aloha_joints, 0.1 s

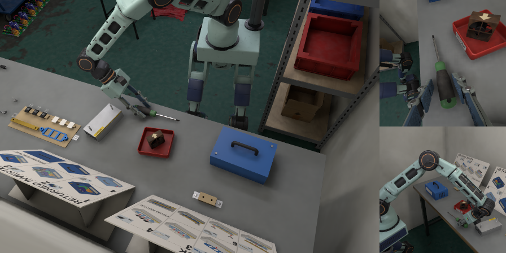R joints 36 49 -25 88 42 80 21, 398 -283 26, 9 57 -82, 99 -15 1, 46. Torso joints 279. Base. Camera 976 63 875, -52 -14 -84, -18 98 -5
[0.620, 0.862, -0.434, 1.534, 0.734, 1.400, 0.369, 0.33, 0.279, 0.000, 0.000, 0.000]

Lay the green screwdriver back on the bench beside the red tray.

[0.618, 0.841, -0.438, 1.537, 0.726, 1.415, 0.379, 0.33, 0.279, 0.000, 0.000, 0.000]
